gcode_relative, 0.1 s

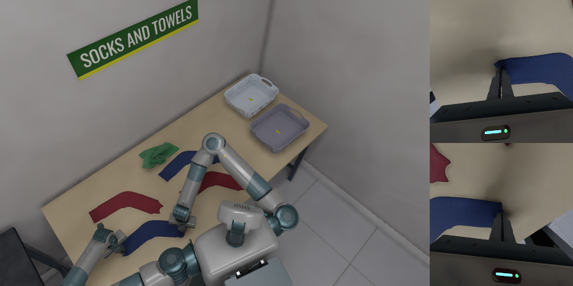R 302 150 14, 2 5 -100, -52 -85 -5, 3. L 326 471 14, 2 -5 -100, 40 -92 6, 4. Base. Camera -194 206 1487, 52 -24 -82, -40 -92 1

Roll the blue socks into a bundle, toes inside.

T1 G91 G1 X0.1 Y-0.3 Z8.0 A-0.4 B0.1 C0.0 S0.9
T2 G91 G1 X0.3 Y0.3 Z8.0 A0.4 B0.2 C0.0 S0.0
